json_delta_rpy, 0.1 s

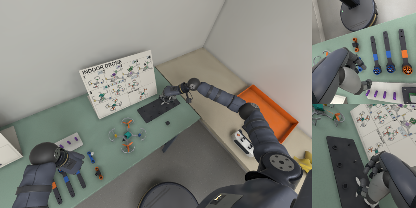R 622 -276 56, 6 7 -100, 70 71 9, 4, tips 17 33 106, 18 61 108, 6 43 74, -10 40 66, -22 39 59. L 578 329 123, 56 12 -82, 72 42 55, 16, tips 15 -25 124, 15 -69 126, 7 -43 74, -10 -40 66, -21 -39 59. Base. Camera 303 214 845, 35 -44 -83, -61 -78 16

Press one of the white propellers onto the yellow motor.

{"right": {"position": {"x": -0.9, "y": -5.2, "z": -4.4}, "rotation": {"roll": -0.4, "pitch": 0.3, "yaw": 0.6}}}
